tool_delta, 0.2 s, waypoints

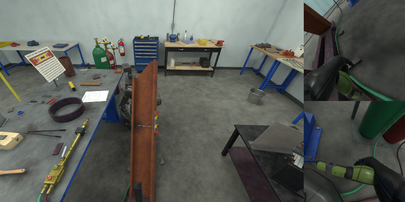R -493 1626 2065, 18 94 -28, -79 31 53, 78, tips 115 6 67, 21 100 125, 4 99 125, -12 100 122, -29 100 105. L -306 1709 1349, -1 99 14, 1 -14 99, 55, tips 15 1 124, 15 -94 125, 7 -43 75, -10 -40 66, -21 -39 60. Base. Camera 1812, 0 61 79, 100 0 0

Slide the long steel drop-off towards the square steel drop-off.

R499500501500501499499t500499499i500500500m500500500r500500500l500500500 L500500500500500500501t500500500m500500501r500500500l499500499 B506512501
